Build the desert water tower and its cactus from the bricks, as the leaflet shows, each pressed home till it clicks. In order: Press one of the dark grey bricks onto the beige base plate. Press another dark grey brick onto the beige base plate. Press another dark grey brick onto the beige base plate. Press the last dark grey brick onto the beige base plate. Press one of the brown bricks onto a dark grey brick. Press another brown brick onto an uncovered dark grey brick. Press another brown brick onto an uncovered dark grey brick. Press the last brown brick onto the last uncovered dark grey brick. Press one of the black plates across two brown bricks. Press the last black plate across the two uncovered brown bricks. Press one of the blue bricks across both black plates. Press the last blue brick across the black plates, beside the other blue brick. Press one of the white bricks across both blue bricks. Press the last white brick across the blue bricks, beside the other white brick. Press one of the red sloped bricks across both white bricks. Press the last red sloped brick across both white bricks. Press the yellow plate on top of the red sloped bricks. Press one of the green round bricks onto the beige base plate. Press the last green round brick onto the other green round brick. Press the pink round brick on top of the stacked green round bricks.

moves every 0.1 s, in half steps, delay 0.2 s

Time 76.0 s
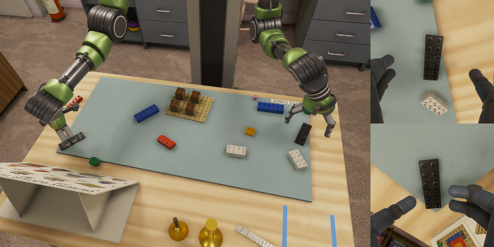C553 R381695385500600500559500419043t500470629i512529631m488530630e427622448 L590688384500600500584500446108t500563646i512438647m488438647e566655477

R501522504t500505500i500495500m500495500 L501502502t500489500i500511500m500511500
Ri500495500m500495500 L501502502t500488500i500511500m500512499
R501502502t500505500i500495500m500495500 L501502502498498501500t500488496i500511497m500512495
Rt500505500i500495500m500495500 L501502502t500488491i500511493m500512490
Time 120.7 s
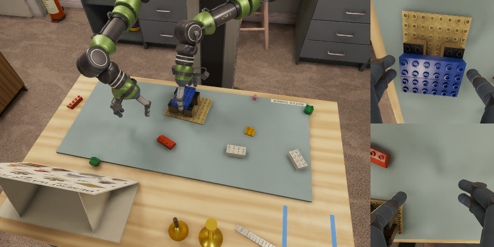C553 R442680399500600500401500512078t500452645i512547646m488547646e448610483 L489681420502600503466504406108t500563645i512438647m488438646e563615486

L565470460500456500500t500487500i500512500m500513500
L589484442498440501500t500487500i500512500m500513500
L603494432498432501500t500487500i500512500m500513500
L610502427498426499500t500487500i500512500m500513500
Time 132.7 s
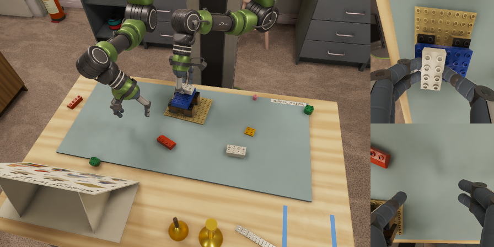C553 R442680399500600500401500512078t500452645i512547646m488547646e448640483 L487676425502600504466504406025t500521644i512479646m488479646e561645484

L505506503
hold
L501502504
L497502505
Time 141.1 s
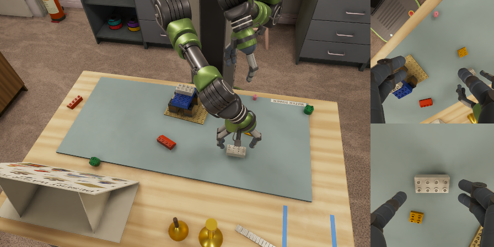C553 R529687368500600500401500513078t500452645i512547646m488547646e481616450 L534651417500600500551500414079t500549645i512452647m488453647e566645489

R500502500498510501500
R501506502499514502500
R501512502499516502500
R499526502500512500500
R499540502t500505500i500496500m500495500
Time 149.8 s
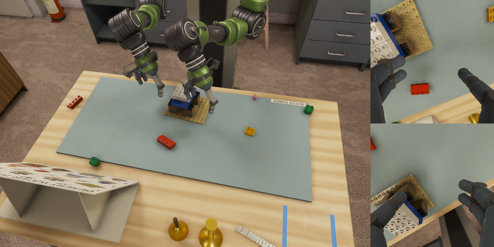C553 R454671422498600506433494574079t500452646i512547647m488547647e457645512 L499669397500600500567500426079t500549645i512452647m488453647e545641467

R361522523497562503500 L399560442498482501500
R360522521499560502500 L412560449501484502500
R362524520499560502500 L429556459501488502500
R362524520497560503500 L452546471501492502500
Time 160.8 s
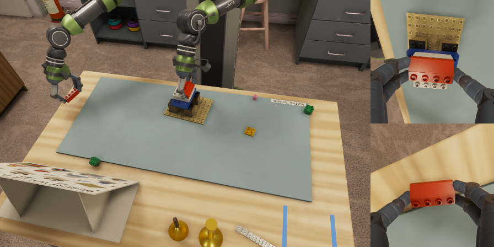C553 R371689435500600500551500586057t500463645i512537647m488537647e442603501 L489674421499600502464501407057t500536644i512462646m488462647e565605487

L499502496
L503502495
L506504498
L506510500
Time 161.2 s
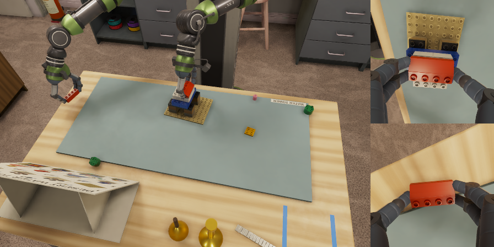C553 R371689435500600500551500586057t500463645i512537646m488537647e442603501 L489674420499600502464501407057t500536644i512462646m488462647e565605486

L505518503
L503524503
L503528503
L503530503t500465488i500530493m500530493
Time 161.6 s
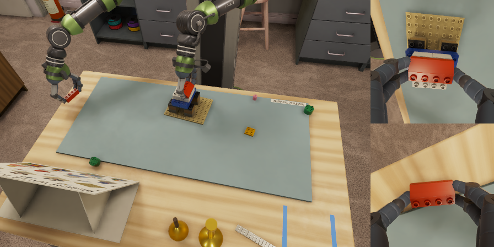C553 R371689435500600500551500586057t500463645i512537646m488537647e442603501 L489675420498600502464501407057t500536644i512462646m488462646e564605486

L503528503502500499500
L503528503506500498500
L505526503510500497500
L505526503511500495500
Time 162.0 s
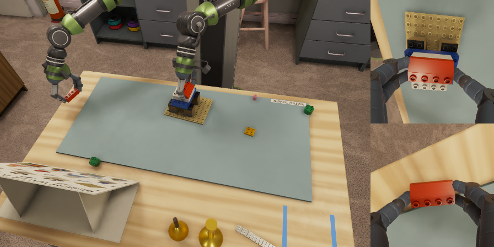C553 R371689435500600500551500586057t500463645i512537646m488537647e442603501 L489676420498600502464501407057t500535644i512461646m488461646e564605486

L505526503509500495500
hold
hold
hold
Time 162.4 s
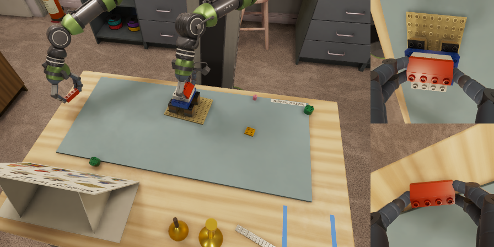C553 R371689435500600500551500586057t500463645i512537646m488537647e442603501 L489676420500600506464506407057t500534644i512460646m488460646e562605485

R506496498500490500500 L506512507t500475493i500524496m500524496
R512492498500478500500 L506504507t500491499i500508500m500508500
R526486496501458502500 L506502505t500501500i500499500m500499500
R539482497501440502500 L504500505t500501500i500498500m500498500
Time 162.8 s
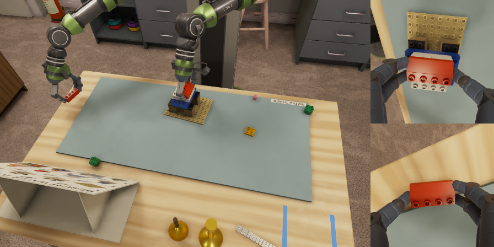C553 R371689435500600500548500588057t500463645i512537646m488537647e442603501 L489676420500600507464506407057t500534643i512460646m488460646e562605484

R548480498499424502500 L504498505t500502500i500497500m500497500
R552480499497416503500 L504494505t500503500i500496500m500496500
R553480497497414503500 L503482503t500508501i500496500m500496500
R553482497495414506500 L504468501500498500500t500509501i500499500m500499500
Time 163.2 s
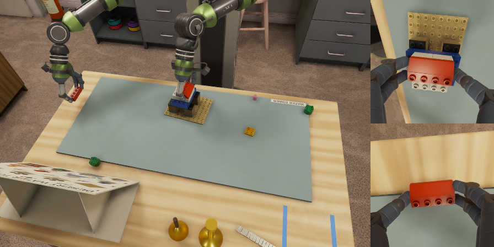C553 R377687434499600500516500599057t500463645i512537646m488537647e444604503 L489676420501600508464507407063t500538644i512458646m488458647e562605485

R553484497496414507500 L509456495500494500500t500507501
R553484497494414508500 L522456489500484500500t500502501
R553484497493414511500 L549468475498464501500
R553484497493414512500 L578486460496444501500
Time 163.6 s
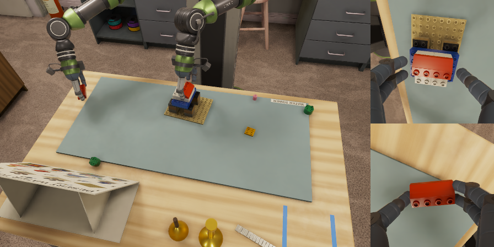C553 R387684433495600497460501592057t500463645i512537646m488537647e446604504 L490670420501600508468507406074t500547645i512455646m488456647e563605485

R553484497494414514500 L600506449496428499500
R554484498492414515500 L610518442496418499500
R554484498493416517500 L613528439495416497500
R552486499491418519500 L615534438495414497500
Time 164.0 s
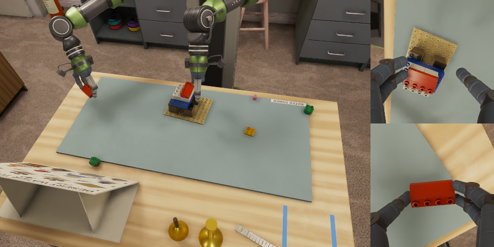C553 R395681432491599489421499561057t500463645i512537646m488537647e449604505 L504669412498600506504506400073t500546645i512456646m488456647e565605487

R551486497492418521500 L615540438496414495500
R552488499492418521500 L615544438496414495500
R552488499492420523500 L613548439496414495500
R549486498493420525500 L610552442496418495500
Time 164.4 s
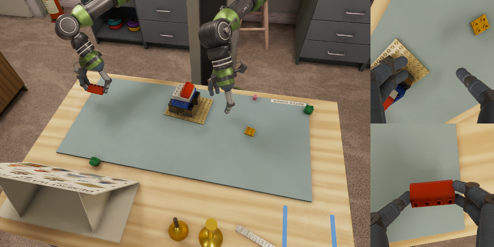C553 R404679431486597479402490518057t500463645i512537646m488537647e452605508 L523675401497600503551504414073t500546645i512456646m488456647e564605485

R550488500495420525500 L597552448496428495500
R549488498497420526500 L581548457498440494500
R552488499499422525500 L560538470499456496500
R551488497501422525500 L539528482499470498500
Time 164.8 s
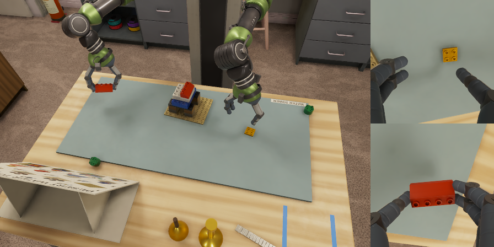C553 R411677431485594470405478479057t500463645i512537646m488537647e455605510 L538683393498600501580502440073t500546645i512456646m488456647e561605479

R549486498503422524500 L521514492
R549488498506424525500 L510506497
R550488500506424525500
R549488498504424526500
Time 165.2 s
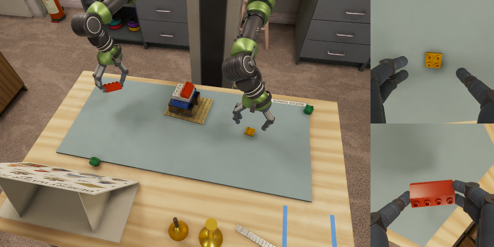C553 R419675430486592464428465439057t500463645i512537646m488537647e457605513 L544688389499600500589501455073t500546645i512456646m488456647e559604473

R549488498504424526500
R549488498504424526500
R549490498504424526500
R548488498504424526500
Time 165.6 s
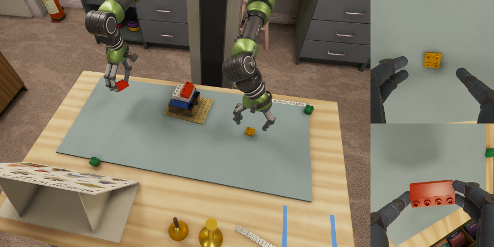C553 R429673429489591460473459413057t500463645i512537646m488537647e459605517 L545688389499600500589501455073t500546645i512456646m488456647e559604473

R548490498504424528500
R548490498504424528500
R549490496504424528500
R549490496504424526500
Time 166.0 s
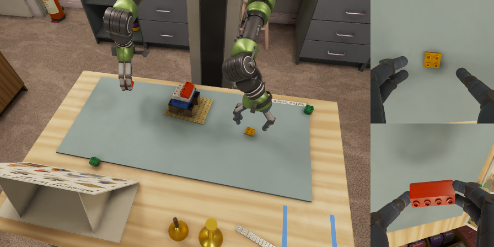C553 R437671428493591459519461410057t500463645i512537646m488537647e459605520 L545688389499600500589501455073t500546645i512456646m488456647e559604473

R549490496504424526500
R549490498506424525500
R549490498509424524500
R549490496513424523500t500535490m500470490
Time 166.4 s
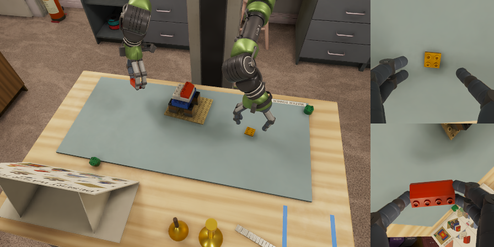C553 R445670427497591459562469427057t500463645i512537646m488537647e457605523 L545688389499600500589501455073t500546645i512456646m488456647e559604473

R547490496515422523500
R548490494517422522500
R549490496516420520500
R549490496518420520500
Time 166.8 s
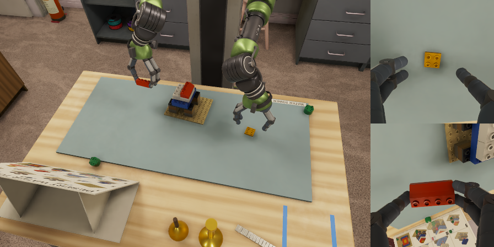C553 R452669427501594466588483456057t500462645i512536646m488536646e456605523 L545688389499600500589501455073t500546645i512456646m488456647e559604473

R549492496518420518500
R549492496518420518500
R549494496517418516500
R547494496517422514500
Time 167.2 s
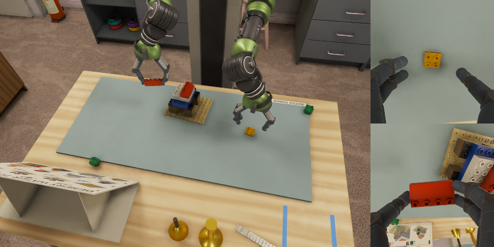C553 R460667426504597478600496499057t500462645i512536646m488536646e455605522 L545688389499600500589501455073t500546645i512456646m488456647e559604473

R532496497511444509500
hold
R507498502502488499500
hold
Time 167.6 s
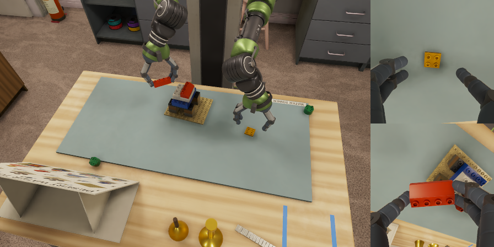C553 R467667425503599488592502539057t500462645i512536646m488536646e455605520 L545688389499600500589501455073t500546645i512456646m488456647e559604473

hold
hold
hold
hold
R499500502 L499500502
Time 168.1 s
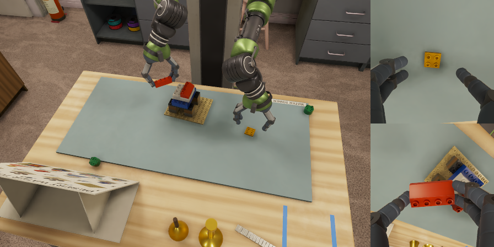C553 R468667425504599488591501541057t500462645i512536646m488536646e455605521 L545688389499600500589501455073t500546645i512456646m488456647e559604473

hold
hold
R499500502
R499500502501500502500
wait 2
R516498499505474503500
R534496496510446505500
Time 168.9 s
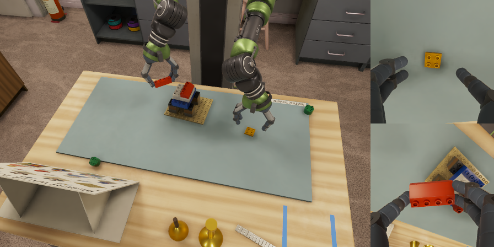C553 R467667425504599489591501541057t500462645i512536646m488536646e455605521 L545688389499600500589501455073t500546645i512456646m488456647e559604473

R546496494512424507500
R551498495512418507500
R549500496510418505500
R545504497507424504500
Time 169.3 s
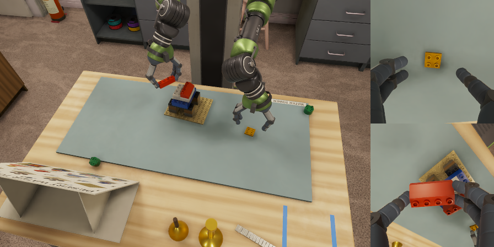C553 R472667425503600494579501561057t500462645i512536646m488536646e455605520 L545688389499600500589501455073t500546645i512456646m488456647e559604473

R535512498507440502500
R527522498505456503500
R515528500502474501500
R506528500
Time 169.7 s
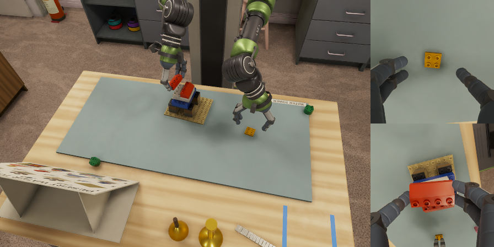C553 R479667424501600501545498589057t500462645i512536646m488536646e455605519 L545688389499600500589501455073t500546645i512456646m488456647e559604473

R503520503
R501510502
hold
hold
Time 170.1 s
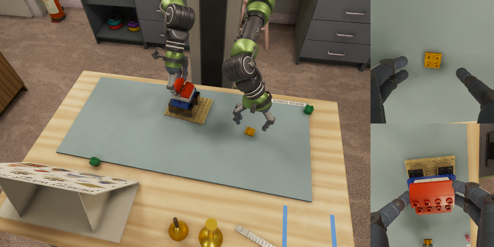C553 R481672424500600503535497594057t500462645i512536646m488536646e455605518 L545688389499600500589501455073t500546645i512456646m488456647e559604473

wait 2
Lt500504501i500496501m500496501
Lt500514502i500486502m500486502
Lt500520502i500478502m500477501
Lt500525499i500479500m500476499
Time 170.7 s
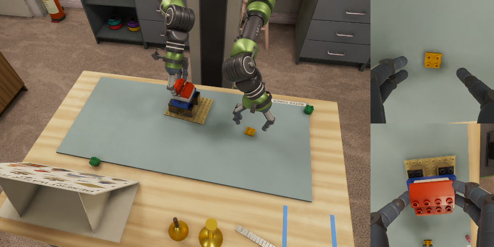C553 R481672424501600503535497594057t500462645i512536646m488536646e455605518 L545688389499600500589501455082t500550646i512451647m488451648e559604473

Li500483498m500482498
Li500490498
hold
hold
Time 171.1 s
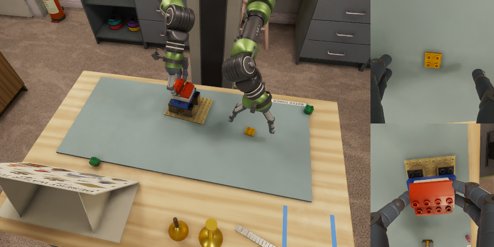C553 R481672424501600503535497594057t500462645i512536646m488536646e455605518 L545688389499600500589501455126t500574646i512428647m488427647e559604473

R504500501501498502500 Lt500496500i500504500m500504500
R508504500 L501500502t500488500i500512500m500512500
R510506499 L501502502t500488500i500512500m500512500
R508508500 Lt500489500i500511500m500511500
R502506501 Lt500489500i500511500m500511500
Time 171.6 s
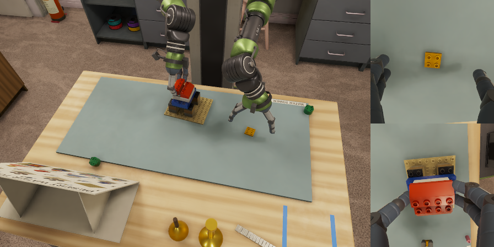C553 R482673423500600503534497594057t500462645i512536646m488536646e455605518 L545688389499600500589501455123t500571646i512431647m488430647e559604473

R501504504 L499502502t500489500i500511500m500511500
R501502504 Lt500489500i500511500m500511500
R505502503 L499502502t500489500i500511500m500511500
R504502499 L500502500t500489495i500511495m500511495
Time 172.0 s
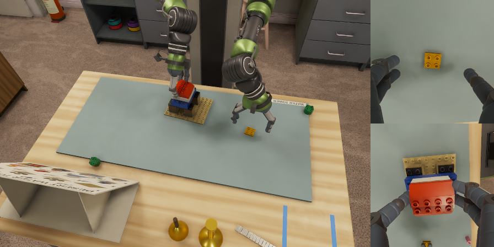C553 R483674423500600503534497594057t500462645i512536646m488536646e456605517 L545688389499600500589501455094t500556646i512445647m488445647e559604473

R501500496 Lt500489491i500511491m500511491
R497500497 L501502502t500487485i500513485m500513485
R496502499 L501502502t500488488i500511488m500511488
R497508503 L501502502t500493498i500504499m500504499
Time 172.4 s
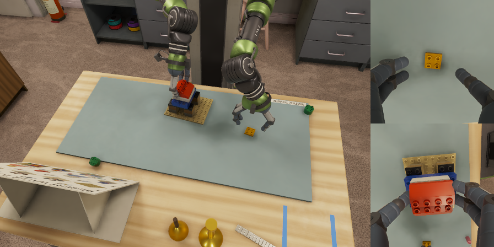C553 R483674423500600503534498594057t500462645i512536646m488536646e456605517 L544689389499600500589501455066t500542642i512460643m488459643e559604472

R497514505 L501502502t500499497i500500497m500501497
R499520504 Lt500497498i500502498m500502498
R499526504 L500502500t500487492i500510494m500511494
R501530502t500537487i500471493m500472493 Lt500500499i500499500m500499500
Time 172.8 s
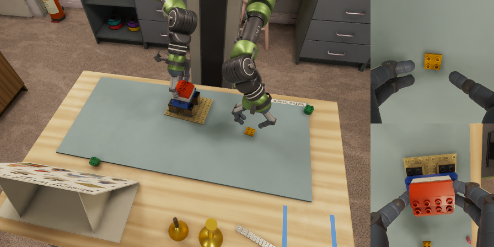C553 R483674423500600502534498594057t500462645i512536646m488536646e456605517 L545689389499600500589501455047t500532633i512468635m488468635e559604472

R499530502 Lt500502500i500499500m500499500
R499526502504500499500
R499526504508500498500 Lm500499499
R499524504510500497500 L500500500
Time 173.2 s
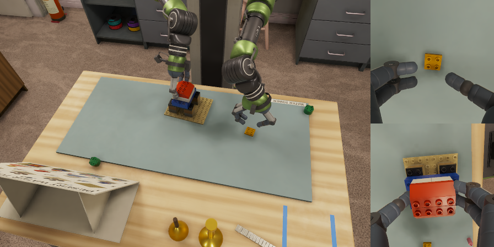C553 R483676423500600502534498594057t500464644i512538646m488538645e456605516 L545690389499600500589501455042t500529629i512471631m488471631e559604472

R500524506511500497500
R500524506
hold
hold
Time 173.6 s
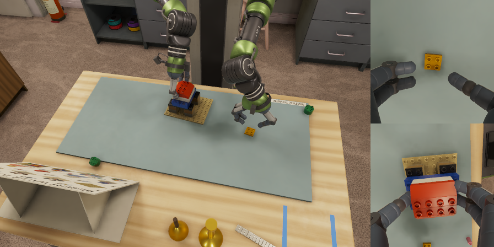C553 R482676422501600506534494594057t500465643i512539646m488539646e457605515 L545690389499600500589501455043t500530630i512470631m488470630e559604472

Rt500533489
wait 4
L499500498
hold
hold
hold
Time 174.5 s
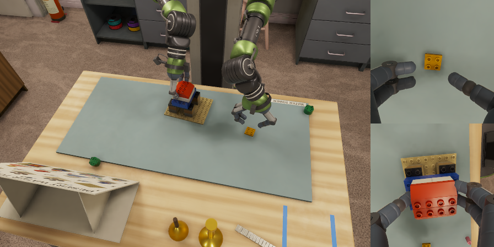C553 R483676422501600507534493594057t500465643i512539646m488539646e457605514 L545690389499600500589501455043t500530630i512470631m488470630e559604472

R500512508t500526493i500476496m500476496 L499512498499500498500
R500502508t500509499i500492500m500492500 L499526498
R500500506t500499500i500501500m500501500 L499544498
R502500506t500499500i500502500m500502500 L500554500
R502498506t500498500i500503500m500503500 L499548502
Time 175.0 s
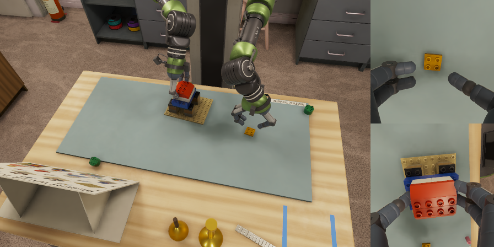C553 R483676423501600507534493594058t500464643i512539646m488539646e457605515 L544693389500600500589500455043t500530630i512470631m488470630e558604470

R502494506t500497500i500504500m500504500 L499534504t500496500i500505500m500504500
R499480504t500494501i500504500m500504500 L499518502t500495500m500505500
R499464504t500493502i500502500m500502500 Lt500495500i500506499
R498448501 L501504502t500495500i500506500m500505500
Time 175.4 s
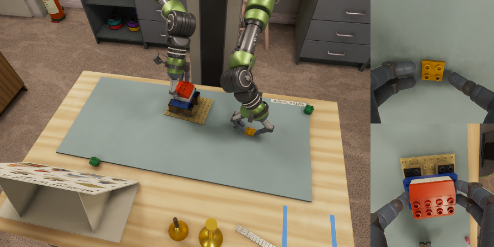C553 R483675423502600508534492594064t500460643i512542646m488542646e457605515 L544700388500600500589500455042t500530630i512471631m488471630e557603467

R494442495500504500500t500506501i500495500m500495500 Lt500495500i500505500m500505500
R475450480500514500500t500513501i500488501m500487501 Lt500495500i500505500m500505500
R456466463498524501500t500512500i500488500 Lt500495500i500505500m500505500
R434484447499536502500t500501500i500498500m500498500 Lt500500499i500501500m500505500
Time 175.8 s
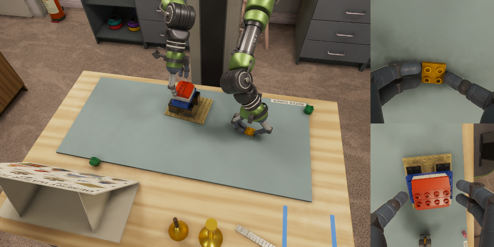C553 R482668423502600508534492594071t500455645i512543646m488543646e456605516 L544701388500600500589500455029t500523630i512478631m488477630e556603466

R422498436497542503500t500506499i500495499m500496499 Lt500498499i500502499m500501500
R415506432497546503500t500501500i500499500m500499500 Lt500497498i500503498m500502499
R414512428496548501500t500506499i500495499m500495499 Lm500501499
R412516428497550503500t500502500i500498500m500498500 L501494502t500497499m500502499
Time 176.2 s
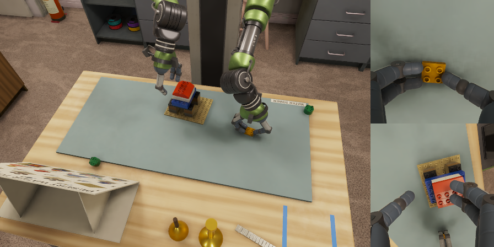C553 R473664415502600507550493586053t500464645i512535646m488534646e458605510 L544701388500600500589500455024t500521629i512480631m488480631e556603466

R412518428497550503500t500503500i500498500m500498500 L501486502t500497499
R412520430497548503500t500507499i500495500m500495500 L501472502i500503499
R414522430497548503500t500501500i500499500m500499500 L501460502
R414526430497548505500t500498500 L501452502t500497499m500502499
